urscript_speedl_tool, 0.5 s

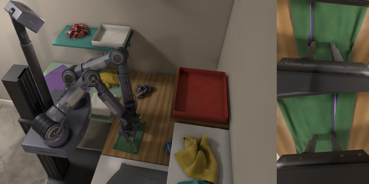R -88 1390 975, 6 100 -2, 97 -6 -22, 37. L -65 1390 1081, 6 100 -1, -97 6 22, 39. Base. Camera 2154, -1 70 72, 100 2 0

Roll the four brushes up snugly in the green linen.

speedl(in_tool([0.000, 0.004, 0.000, 0.02, 0.00, 0.00]), a=5) # right
rq_move(158) # right
speedl(in_tool([0.000, -0.005, 0.000, -0.01, 0.00, 0.00]), a=5) # left
rq_move(157) # left
set_base([0.000, 0.000, 0.000])
